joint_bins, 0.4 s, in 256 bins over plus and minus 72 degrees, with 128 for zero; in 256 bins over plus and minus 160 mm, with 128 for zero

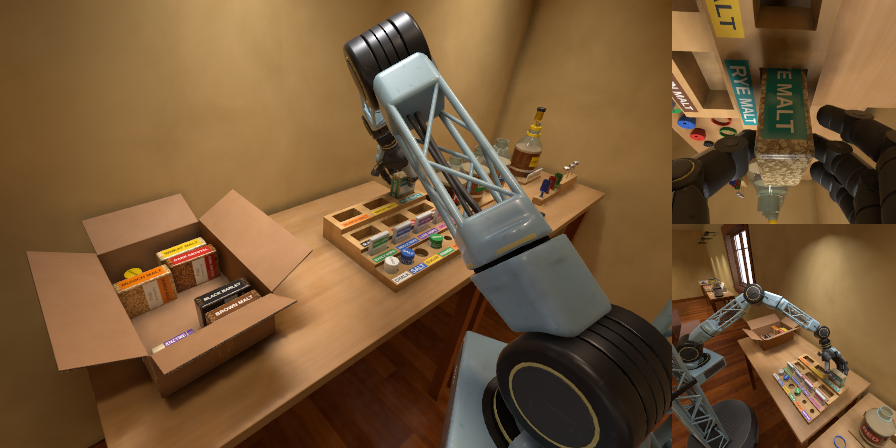R joints 34 55 -37 78 -2 35 -23, 449 -804 140, -24 -52 -82, 89 -46 3, 38, tips 0 -33 176, 30 38 178, 0 28 179, -30 39 178. Torso joints 504. Base. Camera 231 338 667, 32 -78 -54, -91 -40 5

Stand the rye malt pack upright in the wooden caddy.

128 126 128 128 128 130 127 72 128 125 129 128 129 128 128 130 128 128 129 128 128 128 128 128
